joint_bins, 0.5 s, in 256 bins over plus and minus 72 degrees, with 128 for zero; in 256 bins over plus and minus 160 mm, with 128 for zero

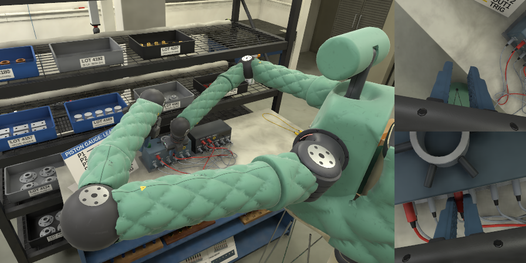R joints 89 20 -108 106 -117 80 -66, 733 48 86, 34 -14 -93, -38 -92 0, 11. L joints 109 65 -104 128 -97 83 -107, 654 306 310, 25 4 -97, 18 -98 0, 23. Torso joints 789. Camera -20 901 957, 49 -68 -55, -80 -60 3

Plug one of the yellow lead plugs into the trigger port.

128 128 128 129 128 129 129 55 128 129 128 129 128 128 128 53 128
